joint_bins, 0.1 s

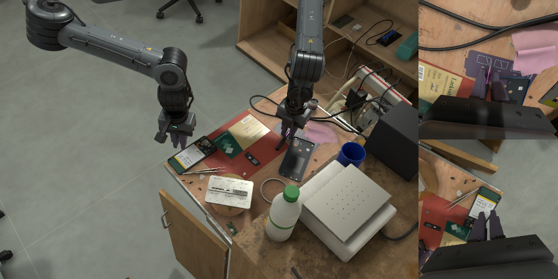R joints 91 -2 -110 70 -71 8 12, 506 38 838, 0 0 -100, -47 -88 0, 12. L joints 81 51 -107 79 -66 -1 68, 507 396 765, -1 0 -100, 76 65 -1, 17. Torso joints 374. Camera 1137 -33 1696, -58 15 -80, 26 97 -1

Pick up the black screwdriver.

128 128 128 128 128 128 128 33 128 128 128 128 128 128 128 62 128
